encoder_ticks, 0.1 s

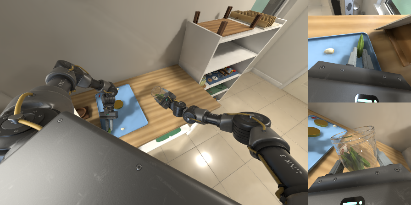R joints 66 -1 -115 72 17 -20 -135, 582 209 148, 51 80 -31, 79 -30 53, 82. L joints 69 55 -125 83 -68 34 139, 235 436 30, -68 -35 -64, -46 89 1, 17. Torso joints 883. Base. Head 26 53. Camera 118 33 720, 54 26 -80, 43 -90 0
2798,2037,737,2872,2240,1816,515,82,2837,2672,627,2998,1274,2435,3630,17,883,0,0,2048,2341,2657

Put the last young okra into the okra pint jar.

2798,2038,736,2875,2242,1815,514,70,2914,2728,653,3137,1231,2369,3661,12,883,0,0,2048,2340,2656
